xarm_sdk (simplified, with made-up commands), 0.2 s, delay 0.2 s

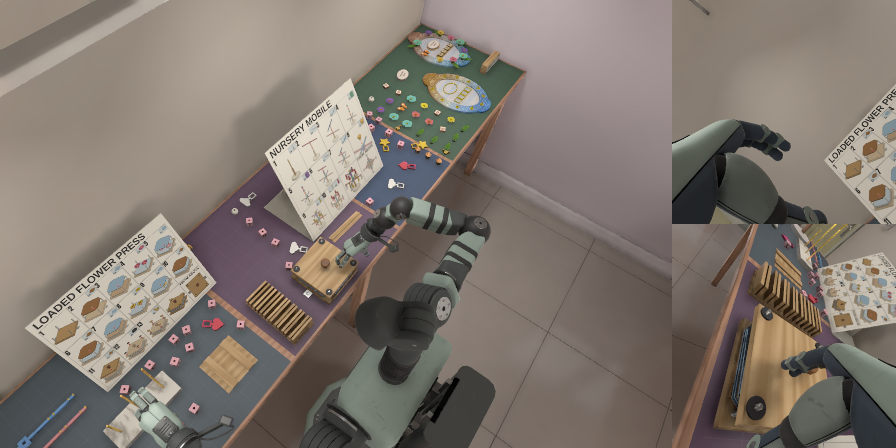R 358 -316 89, 0 0 -100, 50 86 0, 81, tips 13 -11 103, 20 87 105, 5 90 105, -8 33 55. L 421 368 386, 71 0 -71, -71 -1 -71, 63, tips 12 -1 105, 20 -77 105, 5 -77 106, -8 -34 55. Base. Camera 31 314 1407, 29 -45 -84, -80 -59 4
right.set_servo_cartesian([357.6, -315.9, 89.1, 179.7, 0.2, 149.9])
right.set_gripper_position(850)
right.move_thumb(12.9, -10.6, 103.2)
right.move_index(20.0, 86.7, 105.2)
right.move_middle(5.5, 89.8, 105.4)
right.move_ring(-8.1, 33.5, 55.2)
left.set_servo_cartesian([420.8, 368.3, 386.4, -134.9, -0.3, -89.7])
left.set_gripper_position(664)
left.move_thumb(12.3, -1.5, 104.6)
left.move_index(19.9, -77.0, 105.5)
left.move_middle(5.4, -77.2, 105.6)
left.move_ring(-8.1, -33.5, 55.4)
base.move(0.0, 0.0, 0.0)

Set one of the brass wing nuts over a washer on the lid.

right.set_servo_cartesian([376.7, -350.1, 101.5, 179.3, -1.9, 148.2])
right.set_gripper_position(659)
right.move_thumb(13.0, 2.1, 104.8)
right.move_index(19.8, 75.1, 105.2)
right.move_middle(5.4, 75.7, 105.4)
right.move_ring(-8.1, 33.5, 55.3)
left.set_servo_cartesian([420.8, 368.4, 386.3, -134.9, -0.3, -89.7])
left.set_gripper_position(667)
left.move_thumb(12.5, -1.3, 104.6)
left.move_index(19.9, -76.5, 105.4)
left.move_middle(5.4, -77.4, 105.6)
left.move_ring(-8.1, -33.5, 55.5)
base.move(-0.2, -0.1, 0.0)
